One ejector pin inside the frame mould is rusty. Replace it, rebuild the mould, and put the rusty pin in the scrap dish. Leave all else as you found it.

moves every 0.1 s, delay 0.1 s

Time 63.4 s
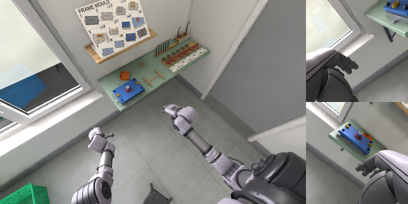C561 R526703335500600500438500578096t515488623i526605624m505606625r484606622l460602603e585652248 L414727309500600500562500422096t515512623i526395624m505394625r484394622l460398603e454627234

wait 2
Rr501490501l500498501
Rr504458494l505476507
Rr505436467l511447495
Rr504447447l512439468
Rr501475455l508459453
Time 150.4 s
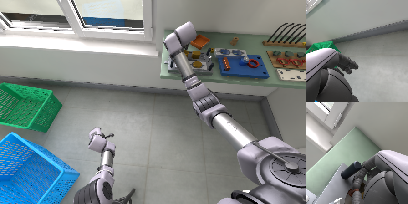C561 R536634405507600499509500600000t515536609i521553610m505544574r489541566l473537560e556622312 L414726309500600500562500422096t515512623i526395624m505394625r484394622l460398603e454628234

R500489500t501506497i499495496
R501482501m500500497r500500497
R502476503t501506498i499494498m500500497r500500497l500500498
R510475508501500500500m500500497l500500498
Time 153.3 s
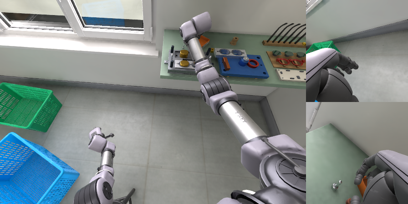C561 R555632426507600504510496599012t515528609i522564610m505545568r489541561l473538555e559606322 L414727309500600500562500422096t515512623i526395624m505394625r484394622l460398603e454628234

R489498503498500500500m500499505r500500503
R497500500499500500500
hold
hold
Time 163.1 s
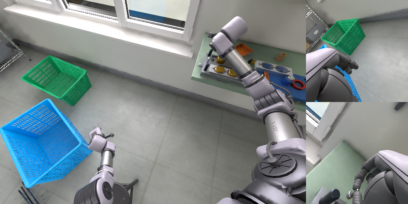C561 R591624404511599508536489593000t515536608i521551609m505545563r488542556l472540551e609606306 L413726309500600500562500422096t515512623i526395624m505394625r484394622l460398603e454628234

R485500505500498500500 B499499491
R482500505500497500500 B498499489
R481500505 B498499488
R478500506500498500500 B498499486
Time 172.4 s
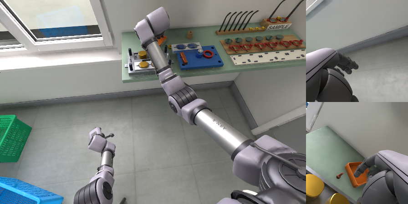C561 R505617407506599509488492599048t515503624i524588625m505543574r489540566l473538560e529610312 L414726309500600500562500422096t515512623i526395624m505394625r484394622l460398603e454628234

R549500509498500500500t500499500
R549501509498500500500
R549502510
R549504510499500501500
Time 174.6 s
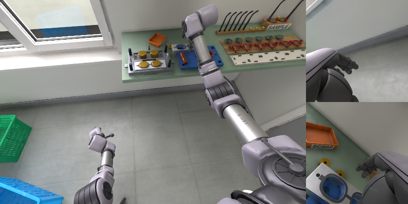C561 R549622415505600503487497599096t515488623i526605624m505602626r489540566l473538560e567611319 L414726309500600500562500422096t515512623i526395624m505394625r484394622l460398603e454628234

R500508499501500501500t500511501i499492501m500496499
R500512499t500510501i499492501m500495500
R500512498t500506500i499494500m500496500
R499509499t500505500i500495500m500495500
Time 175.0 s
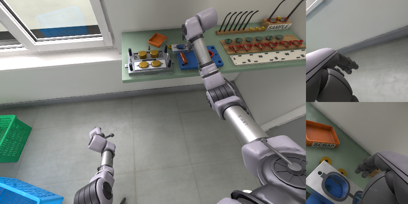C561 R549625415505600504487496599086t515498624i525598625m505600625r489540566l473538560e568613318 L414726309500600500562500422096t515512623i526395624m505394625r484394622l460398603e454628234

R499504500t500506500i500495500m500495500
Rt500506500i500495500m500495500
Rt500506500i500495500m500495500
Rt500506500i500495500m500495500
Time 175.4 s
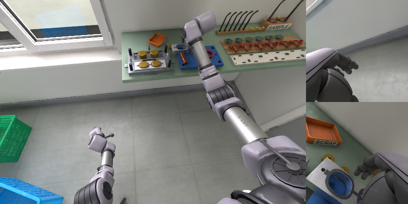C561 R549627415504600504487496599074t515504624i525592625m505595625r489540566l473538560e568614317 L414726309500600500562500422096t515512623i526395624m505394625r484394622l460398603e454628234

Rt500505500i500495500m500495500
Rt500505500i500495500m500495500
Rt500505500i500495500m500495500
Ri500495500m500495500
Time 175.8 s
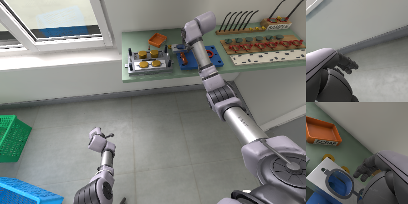C561 R549627415504600504487496599062t515510624i524585625m505589625r489540566l473538560e568614317 L414726309500600500562500422096t515512623i526395624m505394625r484394622l460398603e454628234

Rt500504500i500495500m500495500
Rt500499500i500495500m500495500
Ri500499500m500495500
Ri500501500m500495500
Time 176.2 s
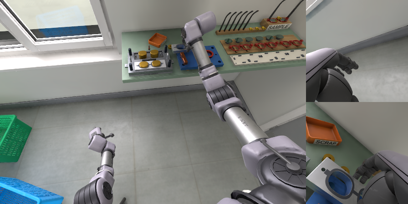C561 R549627415504600504487496599055t515512624i524581625m505583625r489540566l473538560e568614317 L414726309500600500562500422096t515512623i526395624m505394625r484394622l460398603e454628234

Ri500501500m500495500
Rt500509500i500496500
Rt501524497i499488499m500491498r500500497l500500498
Rt503536492i499482497m500485496
Rt503537491i499483497m500484495r500500497l500500497
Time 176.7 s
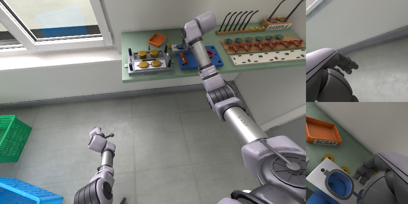C561 R549627415504600504487496599052t515512624i523579626m505579626r489540565l473538559e568614317 L414726309500600500562500422096t515512623i526395624m505394625r484394622l460398603e454628234

R500497500t503537490i498481496m500481494r500500497
R499489500r500500497l500500498
R495478500t504537490l500500498
R484467498r500500497l500500498
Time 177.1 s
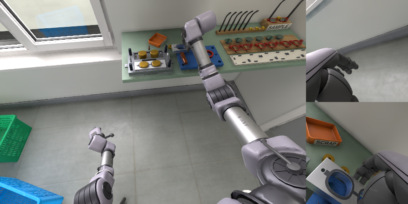C561 R549626414505600504487497599050t514514624i523579625m505579625r489540561l473538556e568614318 L414726309500600500562500422096t515512623i526395624m505394625r484394622l460398603e454628234

R472464495
R462470493r500501497l500501498
R456476491
R453482490
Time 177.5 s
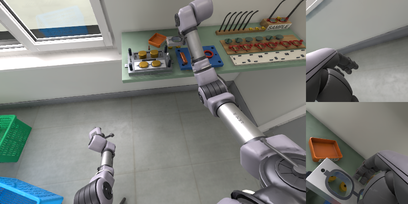C561 R537612412504600504487496599050t514514625i523579625m505579625r488541558l473538554e556609320 L414726309500600500562500422096t515512623i526395624m505394625r484394622l460398603e454628234

R451487490r500501499l500501498
R450492489
R449497489
R450505490
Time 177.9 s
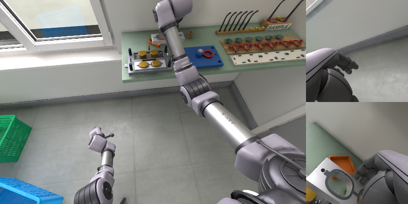C561 R516607407504600504487496599050t514514625i523579625m505579625r488542557l472539552e538605318 L414726309500600500562500422096t515512623i526395624m505394625r484394622l460398603e454628234

R454513491
R464523492
R475528495
R488526498
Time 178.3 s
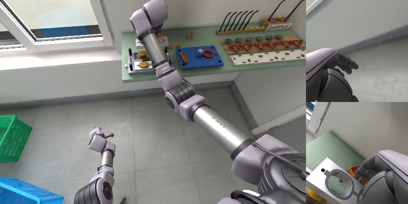C561 R497612403505600504487496599050t514514625i523579625m505579625r488542556l472539551e525605313 L413726309500600500562500422096t515512623i526395624m505394625r484394622l460398603e455628234

R497517500
R500508501
hold
hold
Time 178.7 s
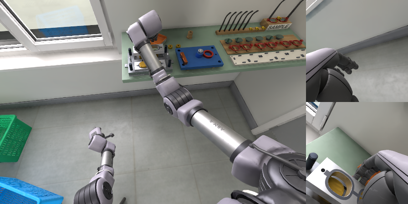C561 R493621403505600504487497599050t514514625i523579625m505579625r488542556l472539551e524609310 L414727309500600500562500422096t515512623i526395624m505394625r484394622l460398603e454628234

R500499500
R500499500
hold
R499501501500501500500t505537490r500501499l500501499
R499503501
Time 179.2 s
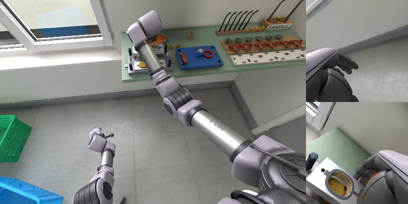C561 R493621403504600504487496599050t514514625i523579625m505579625r488542556l472539551e524609310 L414727309500600500562500422096t515512623i526395624m505394625r484394622l460398603e454628234

R500504500
R500504500
R500504500
R500505500499500500500
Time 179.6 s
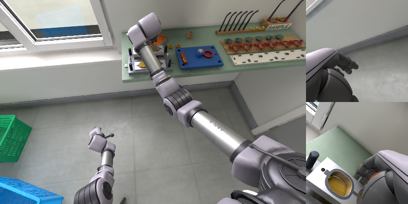C561 R493623403504600504488496599050t515514625i523579625m505579625r488543556l472540551e524610310 L414726309500600500562500422096t515512623i526395624m505394625r484394622l460398603e454628234

R500505500
R500505500
R500505500
R500504501
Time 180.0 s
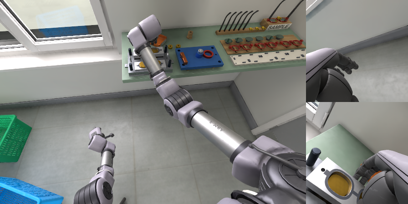C561 R493626403505600503488497599050t515514625i523579625m505579625r488543556l472540551e525611309 L414726309500600500562500422096t515512623i526395624m505394625r484394622l460398603e454628234

R500505501
R500506500
R500505500
R500506500
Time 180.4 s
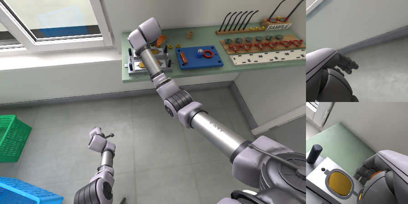C561 R493628403505600503488497599050t515514625i523579625m505578625r488543556l472540551e525611309 L414726309500600500562500422096t515512623i526395624m505394625r484394622l460398603e454628234

R500499500
R500499499
hold
hold
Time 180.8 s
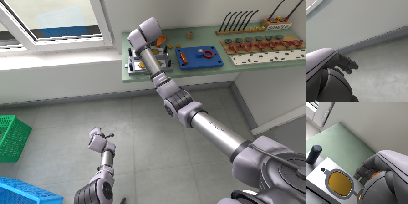C561 R493628403504600503488497599050t515514625i523578625m505578625r488543556l472540551e525611309 L414727309500600500562500422096t515512623i526395624m505394625r484394622l460398603e454628234

hold
hold
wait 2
R500500501
R499500500
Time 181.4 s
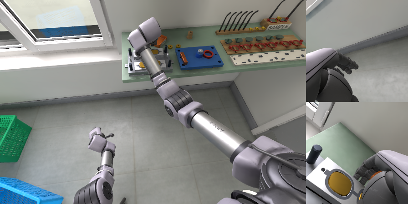C561 R493628403504600503488497599050t515514625i523578625m505578625r488543556l472540551e525611309 L414726309500600500562500422096t515512623i526395624m505394625r484394622l460398603e454628234

hold
R499500499
R499500498
R500501498
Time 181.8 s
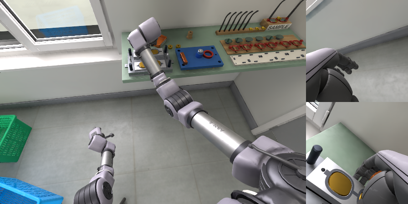C561 R493628403505600503488497599050t515514625i523578625m505578625r488543556l472540551e525611309 L414726309500600500562500422096t515512623i526395624m505394625r484394622l460398603e454628234

hold
R501501499
R502501499
R502501500
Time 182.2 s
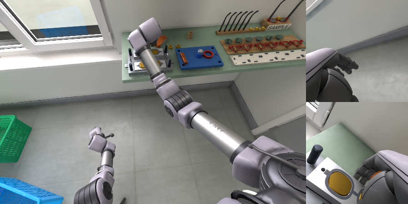C561 R493628403504600503488497599050t515514625i523579625m505578625r488543556l472540551e525612309 L414726309500600500562500422096t515512623i526395624m505394625r484394622l460398603e454628234

R501501501
R500501501
R499501501
R499501500
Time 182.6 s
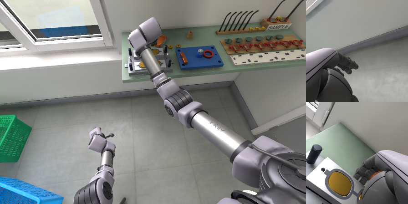C561 R493628403504600503488497599050t515514625i523578625m505578625r488543556l472540551e525611309 L414726309500600500562500422096t515512623i526395624m505394625r484394622l460398603e454628234

R500501499t503538489m500483495
R500503499
R500505499
R500507499
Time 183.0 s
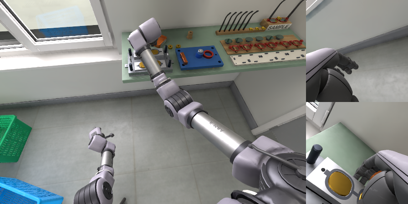C561 R493628403504600504488497599050t515514625i523578625m505578625r488543556l472540551e525612309 L414726309500600500562500422096t515512623i526395624m505394625r484394622l460398603e454628234

R500499500500500500500
hold
hold
hold
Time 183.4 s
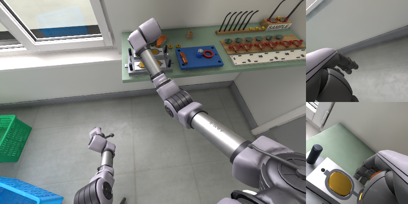C561 R493628403504600504488497599050t515513624i523578625m505578625r488543556l472540551e525612309 L414726309500600500562500422096t515512623i526395624m505394625r484394622l460398603e454628234

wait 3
R500500500
R500500501
R499501501
R499501500
R499501499
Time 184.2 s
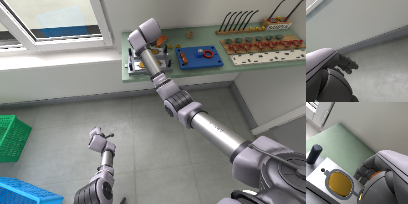C561 R493628403504600504488496599050t515513624i523578625m505578625r488543556l472540551e525612309 L414726309500600500562500422096t515512623i526395624m505394625r484394622l460398603e454628234

R499501498
hold
R501501498
hold
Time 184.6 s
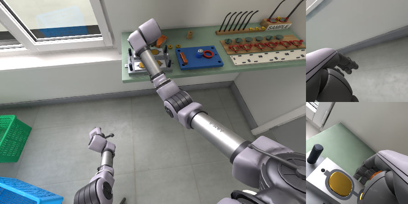C561 R493628403504600504488496599050t514514624i523578625m505579625r488543556l472540551e525612308 L414726309500600500562500422096t515512623i526395624m505394625r484394622l460398603e454628234

R502500500
R502500501
hold
R501500502
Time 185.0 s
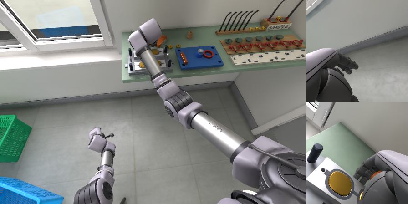C561 R493628403504600504488497599050t514514624i523579625m505579625r488543556l472540551e525612309 L413726309500600500562500422096t515512623i526395624m505394625r484394622l460398603e454628234

R500500502
R499499501
R500499500
R500501500
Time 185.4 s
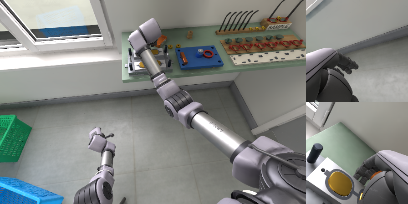C561 R493629403504600504488497599050t514514624i523578625m505579625r488543556l472540551e525612309 L414726309500600500562500422096t515512623i526395624m505394625r484394622l460398603e454628234

R500503500
R500505500
R500505500
R500498500
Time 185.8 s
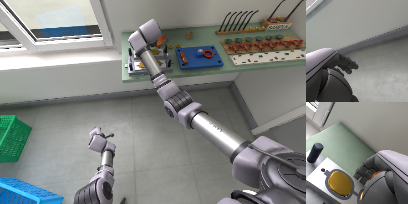C561 R493629403504600504488497599050t514514624i523578625m505579625r488543556l472540551e525612308 L414726309500600500562500422096t515512623i526395624m505394625r484394622l460398603e454628234

hold
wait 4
R500499500t503523496i499489499m500489498
R500499500500501500500t500504500i500498500m500498500
Rt500499500i500501500m500501500
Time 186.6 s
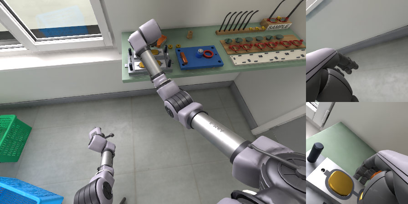C561 R493629403504600504488497599050t514514624i523579625m505579625r488543556l472540551e525612309 L414726309500600500562500422096t515512623i526395624m505394625r484394622l460398603e454628234

R500498500499500500500
R501495500498499502500t500500499i500501500m500501500
R502492501497499503500t500499500
R503491501497500503500t500496500i500504500m500503500
